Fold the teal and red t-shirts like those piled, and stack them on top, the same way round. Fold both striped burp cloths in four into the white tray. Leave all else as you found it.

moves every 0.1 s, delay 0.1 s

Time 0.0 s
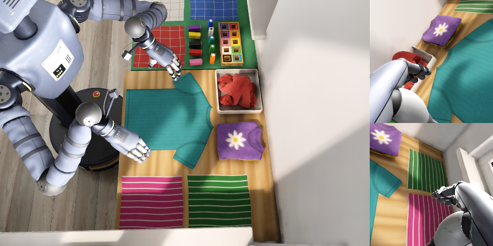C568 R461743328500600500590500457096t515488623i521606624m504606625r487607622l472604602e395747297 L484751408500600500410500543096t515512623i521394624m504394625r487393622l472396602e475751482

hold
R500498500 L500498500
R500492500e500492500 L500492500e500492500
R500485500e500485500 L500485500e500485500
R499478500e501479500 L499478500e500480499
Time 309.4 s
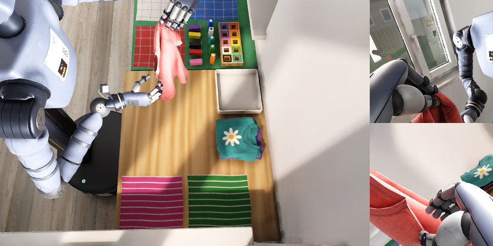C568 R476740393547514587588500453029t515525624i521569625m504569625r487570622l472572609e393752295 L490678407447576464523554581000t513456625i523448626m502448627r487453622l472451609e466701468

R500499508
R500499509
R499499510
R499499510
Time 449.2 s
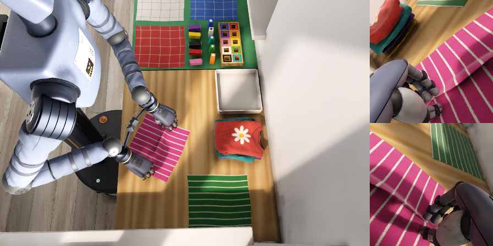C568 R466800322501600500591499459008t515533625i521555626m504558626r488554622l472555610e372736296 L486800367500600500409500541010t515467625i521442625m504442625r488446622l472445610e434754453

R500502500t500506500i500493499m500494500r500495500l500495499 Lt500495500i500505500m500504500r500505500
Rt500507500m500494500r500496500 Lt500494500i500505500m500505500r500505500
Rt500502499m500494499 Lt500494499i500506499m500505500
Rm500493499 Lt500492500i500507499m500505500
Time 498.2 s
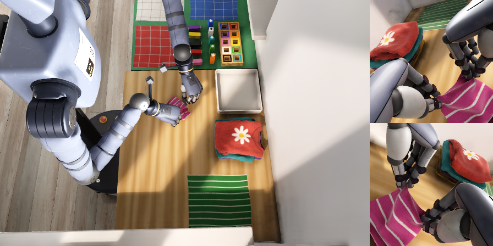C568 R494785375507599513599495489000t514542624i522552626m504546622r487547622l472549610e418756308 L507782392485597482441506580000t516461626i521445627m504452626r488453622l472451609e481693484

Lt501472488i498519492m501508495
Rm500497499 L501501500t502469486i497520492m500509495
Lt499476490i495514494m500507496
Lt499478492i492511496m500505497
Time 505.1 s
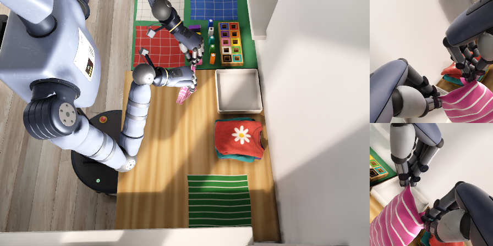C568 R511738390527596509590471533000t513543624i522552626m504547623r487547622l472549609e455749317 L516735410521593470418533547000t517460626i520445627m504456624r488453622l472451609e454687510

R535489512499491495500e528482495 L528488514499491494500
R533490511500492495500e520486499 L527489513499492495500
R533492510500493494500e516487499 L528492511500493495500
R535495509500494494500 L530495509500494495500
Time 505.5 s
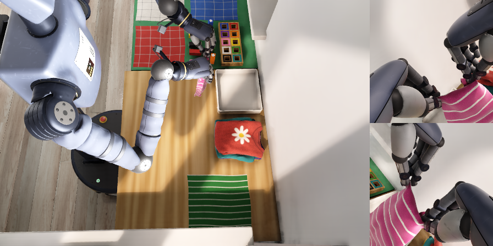C568 R525734395533594511583466544000t513543624i522552626m504547623r487547622l472549609e468741315 L528730417531591472415540535000t517460626i520445627m504456624r488453622l472451609e454687510

R537498506500494495500 L531499507500494495500t500479492i499516495
R537500505500495495500 L532500506499495495500e512505491
R537501504500495495500 L533500505500495495500t500476490i499518493m501503498e513504491
R538501504500495495500 L534500505500495494500t500479492i500516494m501502499e514506489
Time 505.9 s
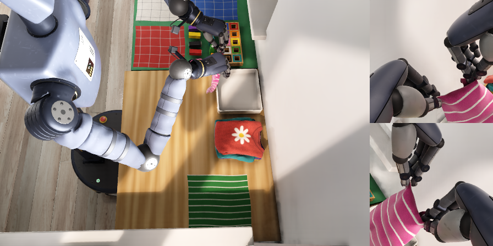C568 R541732399538591513576461551000t513543624i522552626m504547623r487547622l472549609e474736315 L542729420540588474416546528000t517459626i520445627m504456624r488453622l472451609e458688507

R538501504500496495500 L534501504500496495500t501476490i500518493m500503498
R537501503501497495500 L534501504500496496500t501473488i500520492m500504497
R534501502501497496500 L532500503500497496500t501470486i499522491m500505497
R531502501500498497500 L529500502500498496500t502468484i500524490m501506497
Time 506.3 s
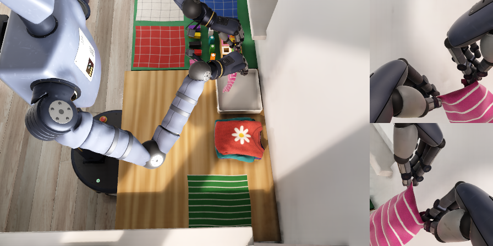C568 R557733401543589516570456556000t513543624i522552626m504547623r487547622l472549609e479731317 L557729422547585477418552523000t516459625i519444627m504456624r488453622l472451609e465691502

R528503501500499497500m501496498 L526502502500499497500t503465482i501526489
R526504500500500497500 L525503501500500498500
R524506500 L524505501500500498500
R523508500500500498500 L523507501t501469485i497524490m501502499
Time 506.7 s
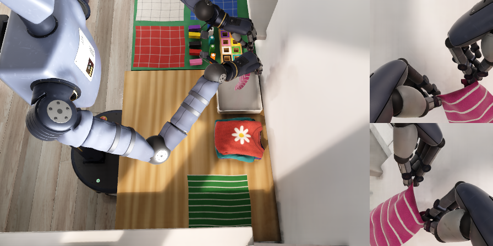C568 R570734402547587517567453557000t513543624i522552626m504547623r487547622l472549609e483726320 L569730423551583478419555522000t518457625i522444627m504459622r488453622l472451609e470693497

R522510500 L521510501500500499500t502466482i497526489m501503498
R520512500 L519511500500500498500e509506488
R518513500500500499500 L517512500
R515512500 L515511500t501469485i496524490m500503498
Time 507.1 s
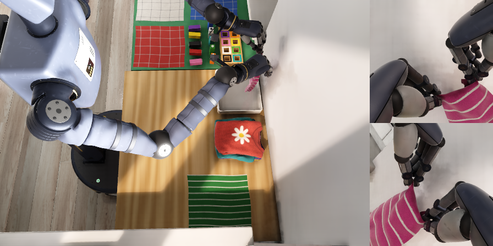C568 R579738402548586517567452557000t513543624i522552626m505547623r487547622l472549609e486723323 L578734423552582478421557522000t518457625i523444627m505459623r488453622l472451609e474696492

R508508500 L509507500t499476490i497520493m500501500
L503502500t499480492i497518494m500499501
R500499499 Lt499484493i497516494
hold
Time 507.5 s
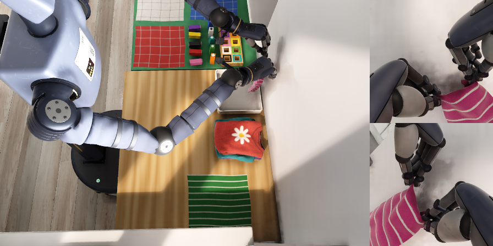C568 R584741402548586517566452557000t513543624i522552626m505547623r487547622l472549609e487722325 L583738423553582478421557522000t517457625i523444627m505459623r488453622l472451609e476697489

Lt500483493
hold
hold
R501500500
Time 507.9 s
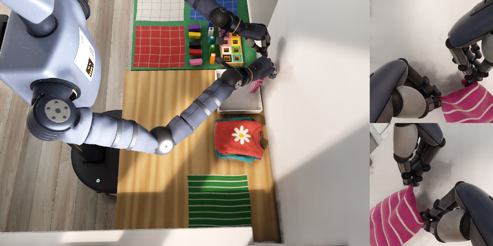C568 R584741402548586517566451557000t513543624i522552626m505547623r487547622l472549609e487722325 L583737423553582478421557522000t517459625i523445627m505459623r488453622l472451609e476697489

hold
R500500500
hold
hold
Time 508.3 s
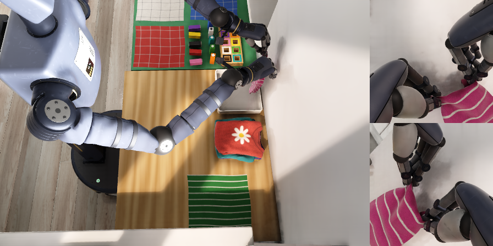C568 R584741402549586517566451557000t513543624i522552626m505547623r487547622l472549609e487722326 L583737423553582478421557522000t517459625i523445627m505459623r488453622l472451609e476697489

hold
hold
hold
hold
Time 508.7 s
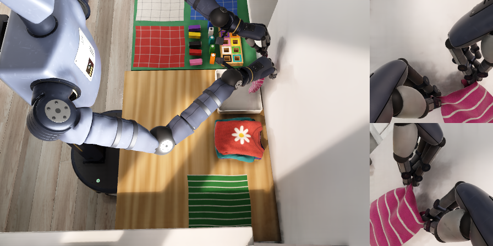C568 R584741402548586517566451557000t513543624i522552626m505547623r487547622l472549609e487722326 L583737423553582478421557522000t517459625i523445627m505459623r488453622l472451609e476697489

hold
hold
hold
hold
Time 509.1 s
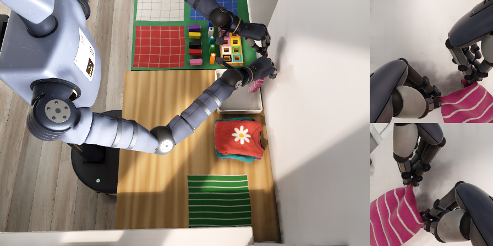C568 R584741402548586517566451557000t513543624i522552626m505547623r487547622l472549609e487722326 L583737423553582478421557522000t517459625i523445627m505459623r488453622l472451609e476697489

hold
hold
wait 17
R499504499 L500506501
R499508499 L500512501
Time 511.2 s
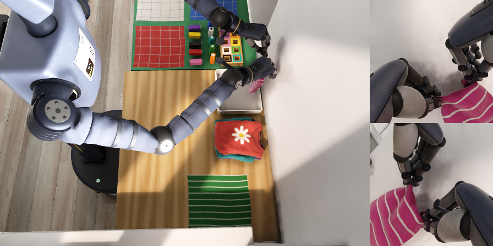C568 R584741402548586517566451557000t513543624i522552626m505547623r487547622l472549609e487722326 L583737423553582478421557522000t517459625i523445627m505459623r488453622l472451609e476697489

R500511499 L500515500
R499511500 L499515500
R493513500 L493515500
R487514500 L487515500
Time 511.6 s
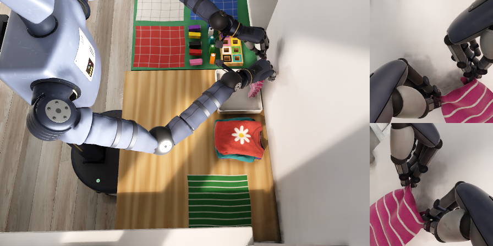C568 R584745402548586517566451557000t513543624i522552626m505547623r487547622l472549609e486723326 L583743423553582478421557522000t517459625i523445627m505459623r488453622l472451609e476702488

R482516500500500501500 L481516500500500502500
R478518500500500503500 L478518500500500504500
R477520499500500505500 L478520499500500504500
R478520499500500505500e489512492 L478521500500500504500
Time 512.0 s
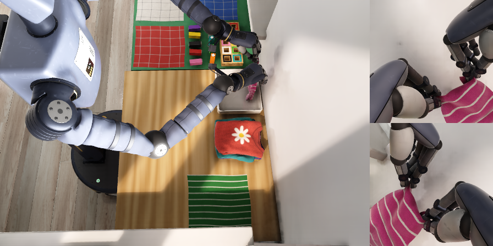C568 R576752402547587517567453557000t513543624i522552626m505547623r487547622l472549609e481729324 L575750423551583478419555522000t517459625i523445627m505459623r488453622l472451609e471707490

R478521499500500504500e489512493 L478521499500500505500e491504507
R478521499500500504500 L478521500500500505500e492503506
R478522499500500505500 L478521500500500504500e491506505
R479522500500500505500 L478522499500500504500
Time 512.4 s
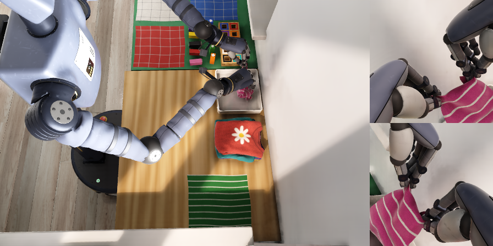C568 R567761402541590517570457557000t513543624i522552626m505547623r487547622l472549609e476735321 L566759423545586478416550522000t517459625i523445627m505459623r488453622l472451609e467709493

R479522500500500504500 L479523500500500505500
R479522500500500504500 L479523500500500504500
R478524499500500504500 L479524500500500504500
R480522499500500504500 L481522499500500504500
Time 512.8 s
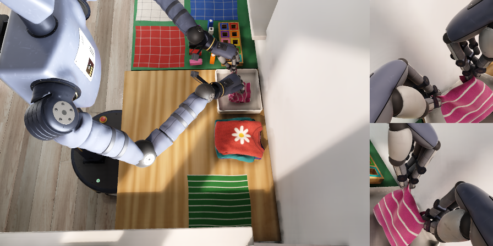C568 R557771402535592517573462557000t513543624i522552626m505547623r487547622l472549609e470740320 L556769423540589478413544521000t517459625i523445627m505459623r488453622l472451609e462713494

R488514499 L488513499
hold
R500501500
R500500500
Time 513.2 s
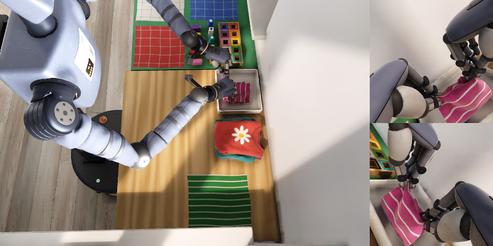C568 R552777401532593517574464557000t513543624i522552626m505547623r487547622l472549609e466743319 L551775422537590478412541521000t517459625i523445627m505459623r488453622l472451609e459716494

hold
hold
hold
R499499500 L500500500
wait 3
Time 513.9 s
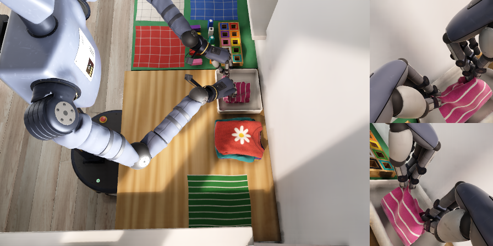C568 R551777401532593517574464557000t513543624i522552626m505547623r487547622l472549609e466743319 L551776423537590478411541521000t517459625i523445627m505459623r488453622l472451609e460716494

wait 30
R501500500499500500500 L501500500
R506502500498499500500 L508501501499500500500
R512504500497499500500t506531484 L516502501498501500500
R516506500498501500500 L520504500498503500500
R517506501499505500500 L521506500499505500500t500480492i497516494
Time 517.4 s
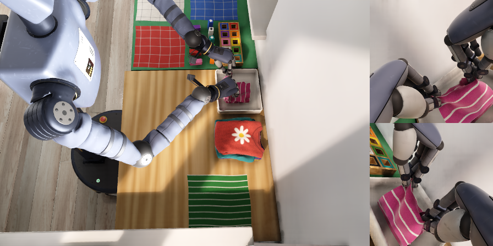C568 R555778401532594514574466558000t513543624i522552626m505547623r487547622l472549609e468742320 L555776423536590475412542522000t517459625i523445627m505459623r488453622l472451609e461716493

R516507501500507500500 L521507501500506500500t501477491i497517494m500499500
R515507500500507500500 L522508501500507500500t501474489i497519493m500501499
R515509499500506500500 L521510501500507500500t502471487i497521492
R516511500500506500500 L521512500500506500500t503468485i498523491m500502499
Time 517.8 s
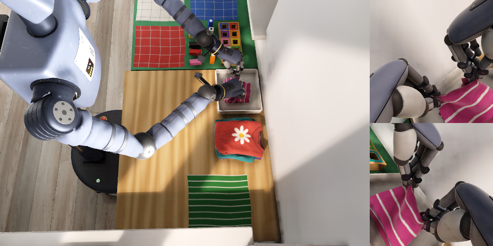C568 R562782402533594511579467551000t513543624i522552626m505547623r487547622l472549609e470740327 L565780423534590472414542530000t516458625i521445627m505459622r488453622l472451609e468715488

R516512500500505500500 L519514500500504500500t503466482i497525489m500503498
R515513500500503500500e510490512 L518514500500503500500
R513513500500502499500e512488508 L515515501501502500500t504467483
R510514500500502499500e511489507 L513516500501502500500t503471486i497524490m500502499
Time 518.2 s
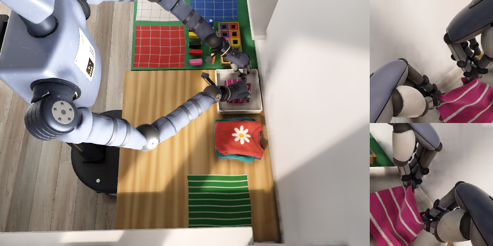C568 R569787402533594509582467546000t513543624i522552626m505547623r487547622l472549609e473737333 L573786423531590469416541535000t516456624i523443627m505459622r488453622l472451609e475715479

R506514499500502500500e508492507 L508517500t502474488i497523491
R503514499500502500500e505494506 L503517500500501500500t501482492i498519493m499500500
R499513500e503497505 L500515501500501500500t501485494i500518494m499499501
R497511500500501500500e501499503 L498511501i499518494
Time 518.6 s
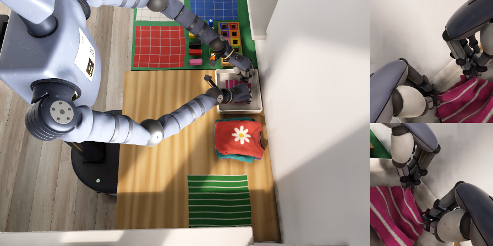C568 R571793402534594508583466544000t513543624i522552626m505547623r487547622l472549609e476733337 L576793423530590469417541537000t516456625i523443628m505459623r488453622l472451609e478718470

R496508500500501501500e500500501 L497508500
R495506499500501502500e500500499 L496507500501501501500
R497504499e500500498 L497504500
Re500500499
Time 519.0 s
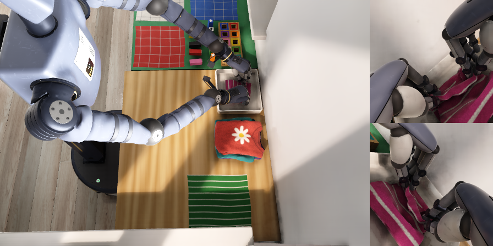C568 R569796402532594508584468543000t513543624i522552626m505547623r487547622l472549609e476733337 L574797423529590469417540538000t515456625i523443627m504458623r488453622l472451609e478721467

Lt501483493
Lt501485494
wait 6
Lt502481492i497518493m500500499
R498496499 L499496500t502477490i497521492m501501499
R494485500500501499500e500502483 L495484500500501499500t503474488i497523491m501502499
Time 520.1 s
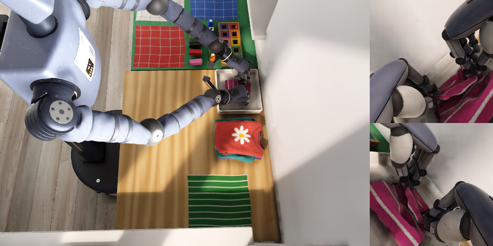C568 R569796402532594508584468543000t513543624i522552626m505547623r487547622l472549609e476733337 L574797423529590469417540538000t515455624i523443628m504458623r488453622l472451609e478720468

R489476501500501498500e500503477 L490473501499501498500t502478490i497522492m500502499
R486474500 L485470501t503475488i497523491
R482478499499499500500 L482473500500499500500t504471486i500526490m500503498
R480483499499498500500 L480478500500498500500t504469484i500528489m501503498
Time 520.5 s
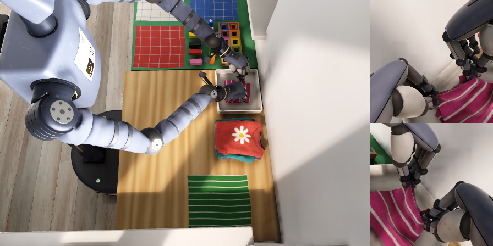C568 R565787402534594507584466542000t513543624i522552626m505547623r487547622l472549609e476735329 L569786423531590468418542539000t516455624i521442628m504459622r488453622l472451609e474716478

R479488499500497500500 L478484500500498500500
R480493499500497500500 L477491500500497500500
R480497499500496500500 L476495500500496500500t502469483
R480499499500495500500 L475497500499495500500t502470485i496526490e481507514
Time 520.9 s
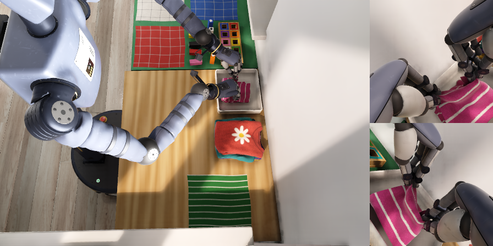C568 R556783401534594508582466546000t513543624i522552626m505547623r487547622l472549609e473737321 L560781422532590470416542535000t517455624i523443627m506459622r488453622l472451609e468714489

R482499500500495500500 L478498500499495500500t501476489i496522492m499501500e483506511
R486500500500496501500 L484499500500496500500t501473486i496524490m499501499e486506507
R493500499 L492500500
R502501500500501500500 L503501500500502500500t500482492i497520493m500499501
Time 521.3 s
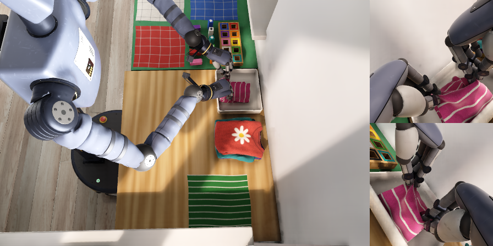C568 R549782401533594511579467551000t513543624i522552626m505547623r487547622l472549609e470739316 L551780422534590472414542530000t517454624i524442628m505460622r488453622l472451609e460717493

R510503500500504500500 L513503500500505500500t500486494i496518493m500498501
R515504501500506500500 L520505501500506501500t501483493i495520493m500499501
R517505501500507500500 L522506501500506501500t501478490i496521492m500501500
R516505500500506500500 L521506501500505500500t502475488i497523491m500501499
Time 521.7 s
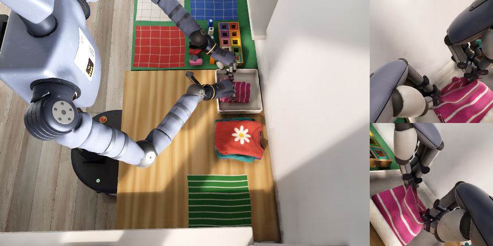C568 R553784402533594509582466546000t513543624i522552626m505547623r487547622l472549609e471739319 L557782422531590470416541536000t515455624i522443627m505459622r488453622l472451609e464715491

R515506499500504500500 L518508500500504500500t503472486i495524490m500502499
R514508500500503500500e507495511 L517510500500504500500t503470483i494525489m500502498
R514512500500503500500 L517513500500504500500t504470484
R516516500500504499500 L519518500500504500500
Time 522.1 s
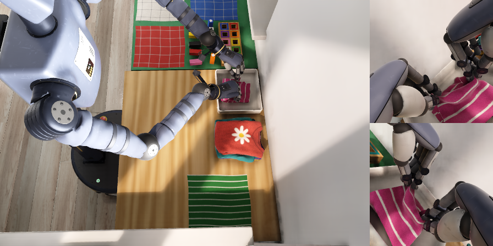C568 R560787402534594507585467540000t513543624i522552626m505547623r487547622l472549609e473738325 L565786422529590467419541541000t515453624i523443627m504460621r488453622l472451609e471714484

R514517500500504499500 L517520501500503500500
R507515500 L510517501
R501512499500501500500 L502513500t504472485i497526489m501501500
R496512499500501501500 L497512500501500500500t503478489i497523491m500500501
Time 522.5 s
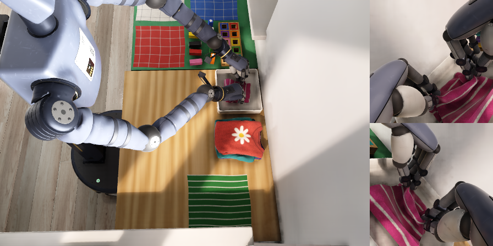C568 R565793402534594505587466537000t513543624i522552626m505547623r487547622l472549609e473737333 L571793422528590466420541544000t515453624i522443628m504460621r488453622l472451609e476718474

R495511499500500502500 L496510500501500501500t502481491i497521492m500500501
L497506500
Lt501487495i497517494m500498502
hold
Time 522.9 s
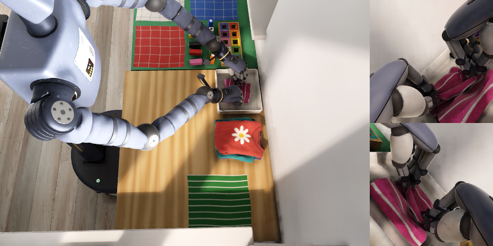C568 R563797402533594505587468536000t513543624i522552626m505547623r487547622l472549609e473737334 L569797422527590466420540544000t515454624i517441628m505460621r488453622l472451609e476720471

hold
R499500500
L500500500
hold
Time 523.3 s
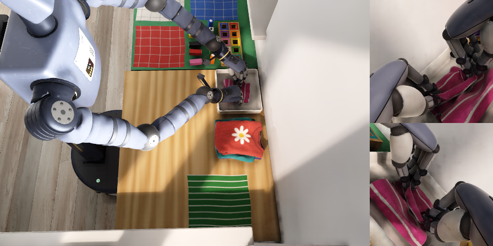C568 R563797402533594505587468537000t513543624i522552626m505547623r487547622l472549609e473737334 L569797422527590467420540544000t518454624i522442628m505459623r488453622l472451609e476720472

R503500500500499500500 L502500500500499500500
R506500499500497500500 L504499500500497500500
R508500499500496500500 L505499500500496500500
R509500499500496500500 L506500499500496500500
R507499500
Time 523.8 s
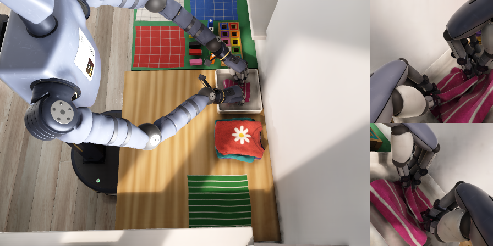C568 R565797402532594506586468540000t513543624i522552626m505547623r487547622l472549609e474736334 L571797423528590467418540541000t518454624i522442628m505459623r488453622l472451609e476720471

hold
hold
R502499500 L503499500
R505499499t505525488i497483493m500499499r500503500l499503500e507493501 L506499500t499491496i498515495m499495501r499497500l500497500
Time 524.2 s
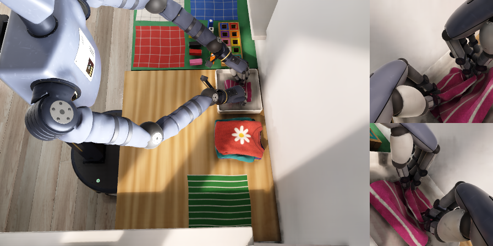C568 R567797402532594507585468541000t513543624i522552626m505547623r487547622l472549609e476734335 L572797422529590468417540540000t517454624i522442628m505459623r488453622l472451609e476721470

R507499500t503505497i498498498m499510502r499511501l498511501e509491501 L507499500500499500500t498505499i499503498m499487502r499490500l499490501
R506499499500499500500t501485501i499512500m500515502r499522502l499516500e507492501 L505499500t498514500i499493499m499478503r499478502l499482501
R504498500t501481501i499515499m500518502r500515500l500515500e506494500 L503498501t498519500i499488499m499479502r500486500l500483500
R503497500t502480501i499515499m500512501r501507499l501508499e505494499 L502497501t499517500i499487499m500486500r501493499l501490499
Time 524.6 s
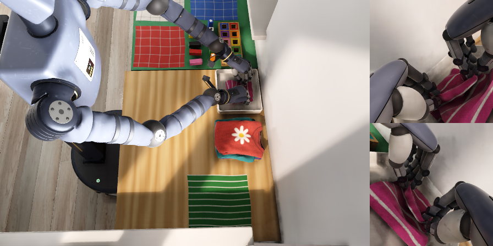C568 R569796402532594507585468542000t513542623i522555626m504556625r487559623l471559610e479731335 L574796423529590468417540539001t516460624i521442627m504446625r487442623l471440610e478720468

R502497500500499500500t501486499i499508499r501504498l501506499 L501497500500499500500t499509500i500495499m501493500r501496499l501495499
R502496499t501490499i499502500 L501495500t500503500
R501491498500498500500 L500490501500498500500m500499500r500497500
R500485497500497500500t500502501 L499485502500497500500t500499500i500501500
